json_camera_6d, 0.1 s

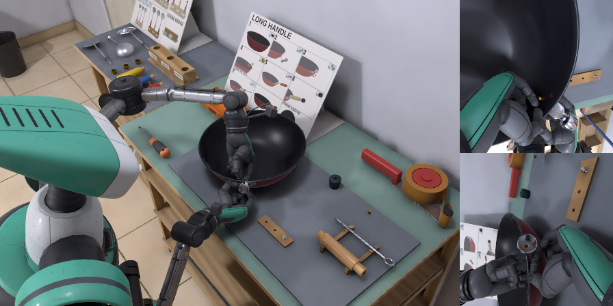R 26 82 1189, 14 -74 66, 86 42 28, 0, tips 18 36 107, 20 55 109, 7 45 62, -11 43 56, -22 42 51. L 25 79 1189, -22 89 -39, -37 -44 -81, 1, tips 19 -34 107, 19 -55 107, 7 -45 63, -10 -42 56, -22 -42 51. Base. Camera 952, -8 -73 -68
{"right": {"position": [0.026, 0.082, 1.189], "rotation": [0.484, -0.528, -0.698, 0.864, 0.415, 0.284], "gripper": 0.000, "thumb": [0.018, 0.036, 0.107], "index": [0.020, 0.055, 0.109], "middle": [0.007, 0.045, 0.062], "ring": [-0.011, 0.043, 0.056], "little": [-0.022, 0.042, 0.051]}, "left": {"position": [0.025, 0.079, 1.189], "rotation": [0.901, 0.036, -0.433, -0.373, -0.445, -0.814], "gripper": 0.001, "thumb": [0.019, -0.034, 0.107], "index": [0.019, -0.055, 0.107], "middle": [0.007, -0.045, 0.063], "ring": [-0.010, -0.042, 0.056], "little": [-0.022, -0.042, 0.051]}, "base": [0.000, 0.000, 0.000]}

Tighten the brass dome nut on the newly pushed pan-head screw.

{"right": {"position": [0.026, 0.082, 1.189], "rotation": [0.484, -0.528, -0.698, 0.864, 0.415, 0.286], "gripper": 0.000, "thumb": [0.019, 0.045, 0.102], "index": [0.021, 0.046, 0.103], "middle": [0.007, 0.045, 0.062], "ring": [-0.010, 0.043, 0.056], "little": [-0.022, 0.042, 0.052]}, "left": {"position": [0.025, 0.080, 1.188], "rotation": [0.973, 0.217, -0.071, 0.021, -0.396, -0.918], "gripper": 0.004, "thumb": [0.019, -0.031, 0.107], "index": [0.019, -0.058, 0.107], "middle": [0.007, -0.044, 0.063], "ring": [-0.010, -0.042, 0.056], "little": [-0.021, -0.041, 0.052]}, "base": [0.000, 0.000, 0.000]}
